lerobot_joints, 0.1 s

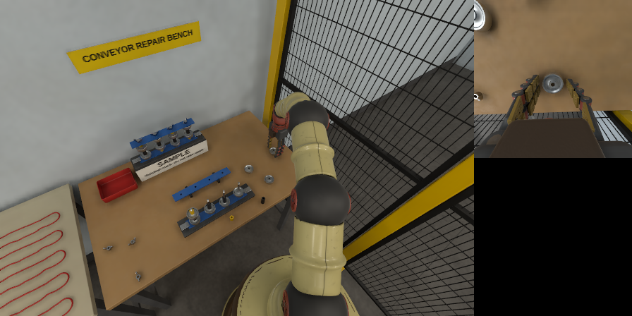R joints 21 51 23 56 0 50 -127, 730 -264 28, 0 1 -100, 96 27 0, 62. Torso joints 272. Base. Camera 54 165 938, 59 -19 -79, -30 -95 0
{"j1.pos": 20.8, "j2.pos": 50.8, "j3.pos": 23.5, "j4.pos": 56.0, "j5.pos": 0.4, "j6.pos": 49.7, "j7.pos": -126.5, "grip.pos": 47, "t1.pos": 272.4, "forward.pos": 0.0, "left.pos": 0.0, "turn_left.pos": 0.0}

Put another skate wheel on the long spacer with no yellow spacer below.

{"j1.pos": 20.8, "j2.pos": 50.8, "j3.pos": 23.6, "j4.pos": 56.0, "j5.pos": 0.4, "j6.pos": 49.3, "j7.pos": -126.4, "grip.pos": 47, "t1.pos": 272.5, "forward.pos": 0.2, "left.pos": 0.0, "turn_left.pos": 0.0}
